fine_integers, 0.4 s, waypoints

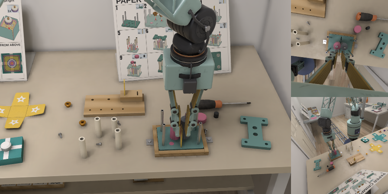R 485 -650 96, 0 0 -100, 0 -100 0, 16. Base. Camera -322 -510 869, 77 -3 -63, -5 -100 0
48548,-64969,9569,-31383,-30,-37,1630,0,0,0

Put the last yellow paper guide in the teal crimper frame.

48768,-64850,13992,-31383,-32,-35,1541,-15,3,1
